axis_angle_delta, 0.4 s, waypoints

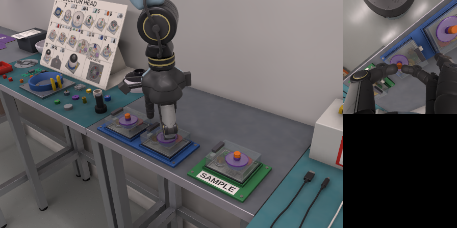R 363 -428 867, 1 0 -100, 90 44 1, 7, tips 0 -17 158, 30 97 175, 0 13 160, -30 97 175. Camera -315 -661 1348, 81 26 -52, 28 -96 -5

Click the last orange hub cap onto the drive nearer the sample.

position: 0.1 0.0 -0.9; rotation: 0.75 0.27 0.61 0.1; gripper: 0.0; thumb: 0.0 2.1 -1.4; index: 0.0 -0.1 0.1; middle: 0.0 -3.2 -2.4; ring: 0.0 -0.2 0.1
